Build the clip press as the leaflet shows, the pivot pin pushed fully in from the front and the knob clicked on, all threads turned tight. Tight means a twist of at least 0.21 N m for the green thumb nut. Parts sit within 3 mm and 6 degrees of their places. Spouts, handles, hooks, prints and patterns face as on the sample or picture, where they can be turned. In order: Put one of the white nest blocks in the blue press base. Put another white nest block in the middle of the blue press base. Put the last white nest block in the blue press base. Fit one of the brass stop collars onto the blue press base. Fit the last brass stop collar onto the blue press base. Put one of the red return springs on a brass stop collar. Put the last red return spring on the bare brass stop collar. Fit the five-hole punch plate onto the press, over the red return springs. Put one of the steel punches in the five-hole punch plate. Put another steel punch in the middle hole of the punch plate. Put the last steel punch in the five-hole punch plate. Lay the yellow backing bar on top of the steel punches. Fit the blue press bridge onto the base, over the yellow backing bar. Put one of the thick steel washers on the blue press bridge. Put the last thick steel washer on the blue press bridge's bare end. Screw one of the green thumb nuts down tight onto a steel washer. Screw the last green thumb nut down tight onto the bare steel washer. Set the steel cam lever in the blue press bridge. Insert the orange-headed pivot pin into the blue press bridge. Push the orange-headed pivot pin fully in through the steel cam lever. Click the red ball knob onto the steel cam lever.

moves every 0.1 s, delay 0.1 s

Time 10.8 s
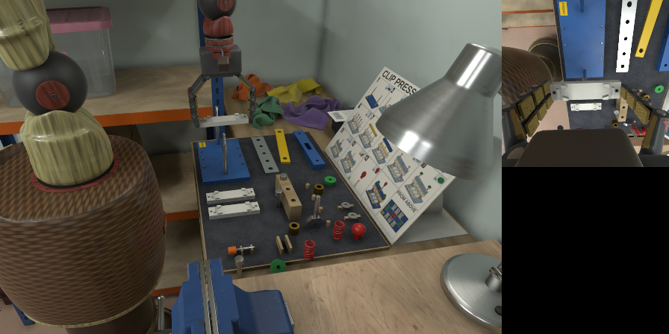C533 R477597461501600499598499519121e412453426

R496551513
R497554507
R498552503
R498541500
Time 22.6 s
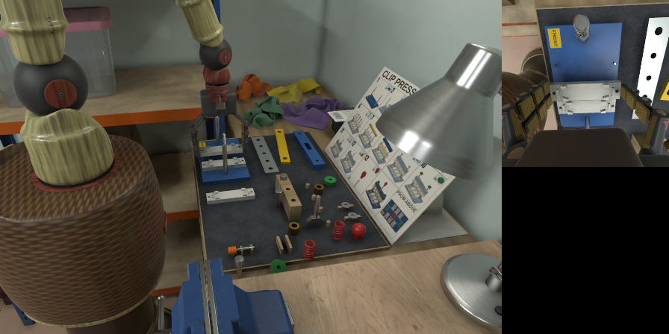C533 R473630479501600500598499519121e435468448

R499505499
R499505499
R499505499
R500504499
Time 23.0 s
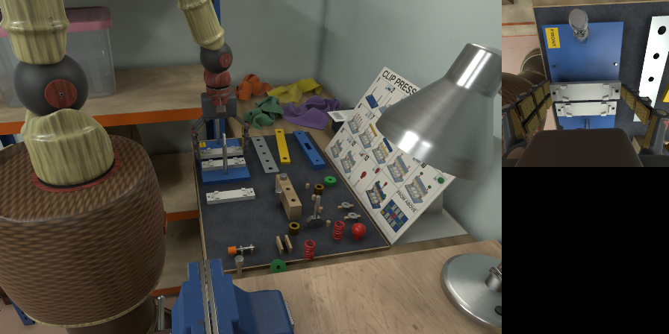C533 R473633479500600500598500519121e437469450

R499504499
R500504500
R499505500
R499506500
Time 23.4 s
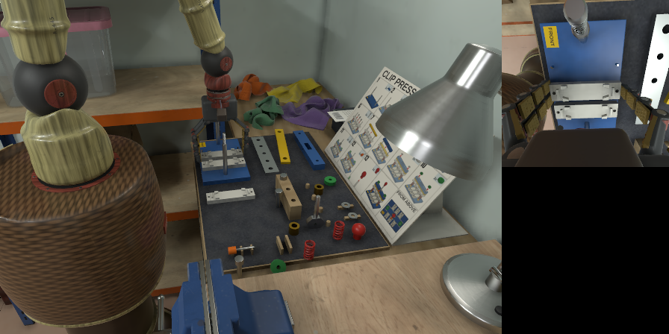C533 R473635479500600500598500519121e438470451

hold
R499498499500500500500
hold
hold
